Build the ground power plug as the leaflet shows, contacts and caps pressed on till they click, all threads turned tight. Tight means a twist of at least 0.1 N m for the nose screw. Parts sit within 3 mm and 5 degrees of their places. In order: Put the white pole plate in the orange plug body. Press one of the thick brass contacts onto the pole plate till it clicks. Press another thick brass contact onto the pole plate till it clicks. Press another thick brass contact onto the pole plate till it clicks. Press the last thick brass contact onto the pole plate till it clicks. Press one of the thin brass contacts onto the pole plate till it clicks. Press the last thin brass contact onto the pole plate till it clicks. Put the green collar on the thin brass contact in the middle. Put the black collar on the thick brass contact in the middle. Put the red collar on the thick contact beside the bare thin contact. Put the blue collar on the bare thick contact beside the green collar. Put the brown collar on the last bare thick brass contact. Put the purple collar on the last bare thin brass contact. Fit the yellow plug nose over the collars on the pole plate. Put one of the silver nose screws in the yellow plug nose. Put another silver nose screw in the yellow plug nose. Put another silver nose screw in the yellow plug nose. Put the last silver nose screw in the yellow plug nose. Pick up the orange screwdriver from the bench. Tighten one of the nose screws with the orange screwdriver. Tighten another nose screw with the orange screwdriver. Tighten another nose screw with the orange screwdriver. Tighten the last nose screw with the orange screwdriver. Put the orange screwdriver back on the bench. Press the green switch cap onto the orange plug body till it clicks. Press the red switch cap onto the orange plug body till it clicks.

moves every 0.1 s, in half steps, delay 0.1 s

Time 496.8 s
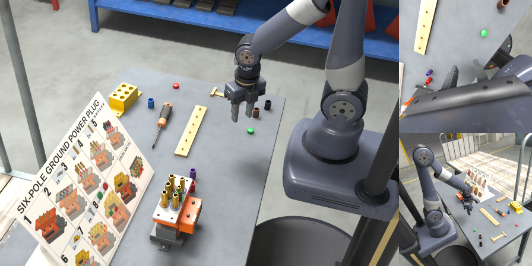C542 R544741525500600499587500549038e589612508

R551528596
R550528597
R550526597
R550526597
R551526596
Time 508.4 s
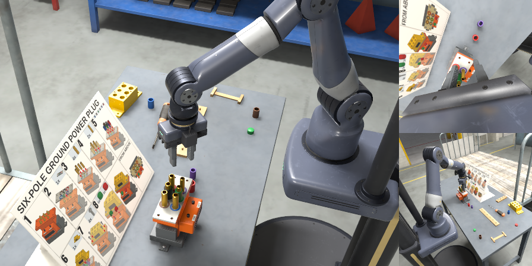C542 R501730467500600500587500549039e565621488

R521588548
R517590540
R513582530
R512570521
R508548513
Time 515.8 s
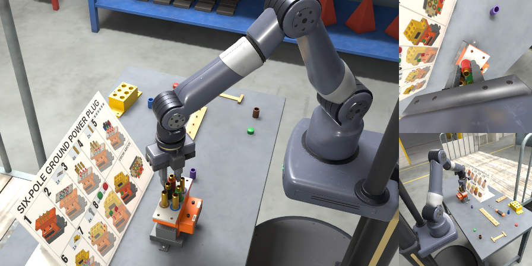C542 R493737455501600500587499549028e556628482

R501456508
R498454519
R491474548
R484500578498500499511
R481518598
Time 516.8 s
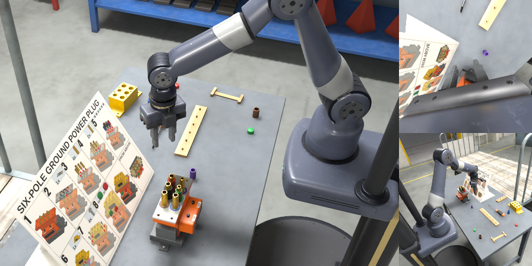C542 R486736491501600499587499549039e555626497

R480524607
R481524606
R478524606
R479526604
R481524606
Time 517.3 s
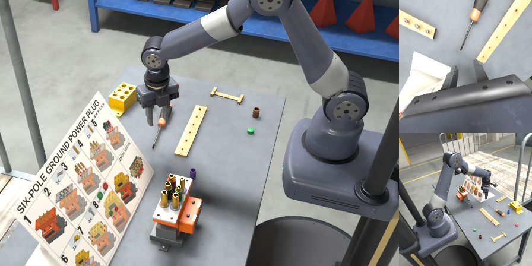C542 R481743520501600499587499549039e548632510

R480524607
R480524607
R479524604
R479524604
R479524604
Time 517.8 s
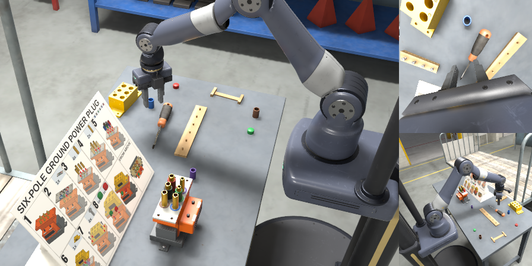C542 R476749546501600499587499549039e541641524

R484524591
R488524573
R492524544
R498522516
R500514503
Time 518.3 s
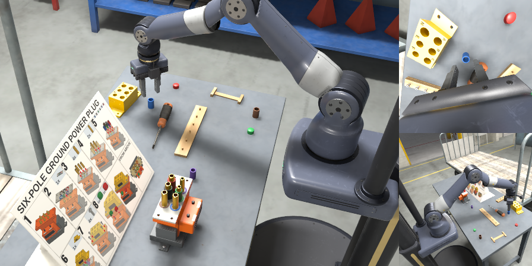C542 R472756568501600499587499549039e536653537

hold
hold
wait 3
R502498497
hold
hold
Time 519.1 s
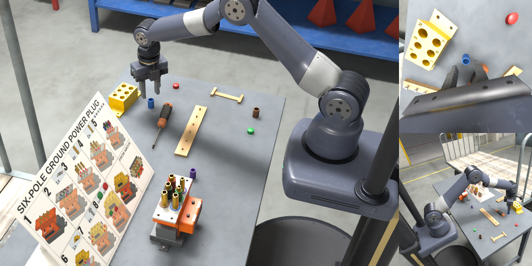C542 R472758569501600500587499549039e536654537

hold
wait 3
R503516500
R504534501
R504538501
R504530501
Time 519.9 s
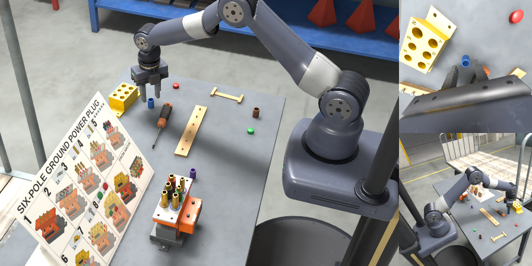C542 R472763568501600500587499549039e535656537

R503516500
hold
hold
R503498500499500502478
hold
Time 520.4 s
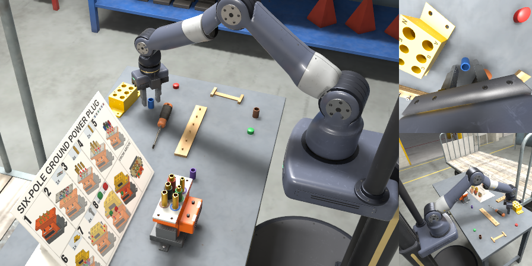C542 R472766568501600500587500549037e533658538

hold
hold
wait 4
R500482500
R501466496
R508454473
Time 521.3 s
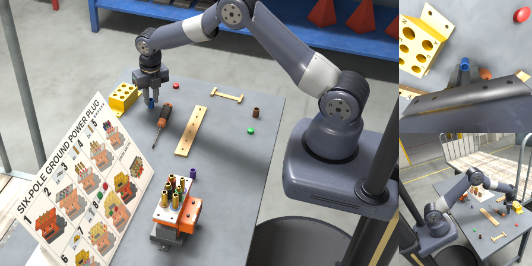C542 R472766568500600499587500549021e534657538

R514452448
R518450423
R522454407
R524456398
R524460398
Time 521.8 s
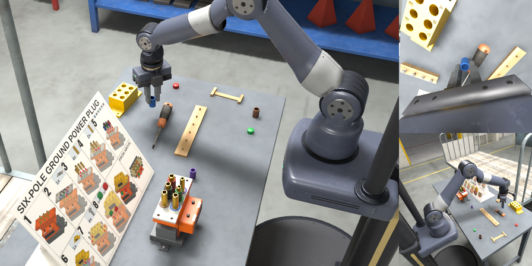C542 R475753553500600500587500549021e539644528

R523460395
R522462397
R525460396
R524462398
R525460396
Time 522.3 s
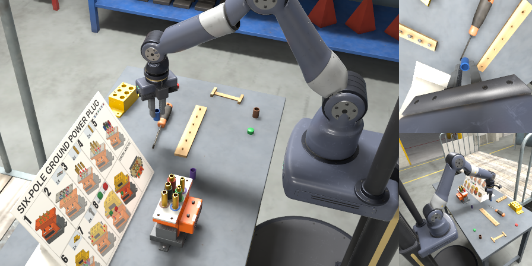C542 R481742524500600500587500549021e547632513

R524462398
R524462398
R524460398
R524460398
R525462396
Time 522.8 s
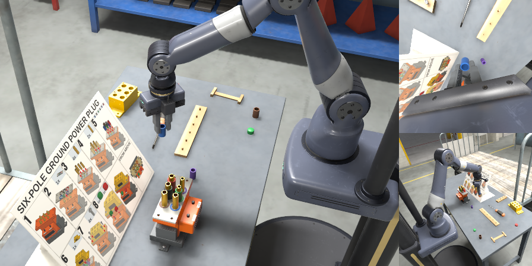C542 R486732496500600500587500549021e556625500

R524462398
R523460400
R522466397
R523472395
R525484394
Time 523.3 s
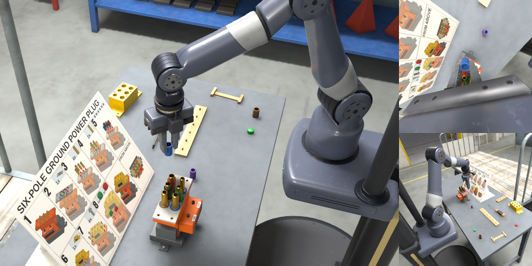C542 R492722467500600500587500549021e563622489

R522492397
R521502408
R518508429
R511516458
R505520484
